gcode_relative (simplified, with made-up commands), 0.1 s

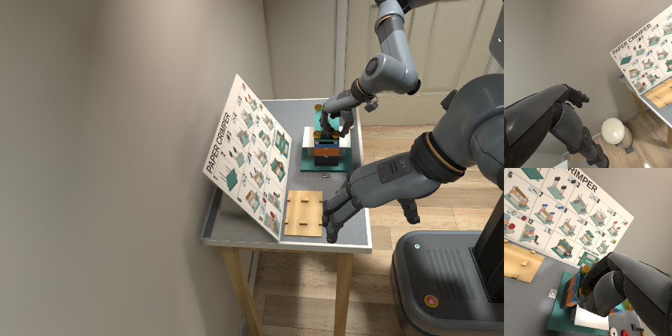R 496 -43 942, 0 1 -100, 94 -35 0, 17, tips 18 29 123, 25 63 125, 6 62 124, -14 43 57. L 479 427 1158, 0 0 -100, -100 -1 0, 96, tips 17 13 122, 29 -106 123, 6 -107 125, -18 -107 121. Base. Camera 564 774 1609, 17 -70 -69, -99 -10 -14

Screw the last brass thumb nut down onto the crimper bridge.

T1 G91 G1 X0.0 Y0.0 Z0.0 A0.0 B0.0 C0.0 S16.0
T1 M100 (thumb) 0.0 -4.1 0.5
T1 M100 (index) 0.0 2.0 0.5
T1 M100 (middle) 0.0 1.5 0.5
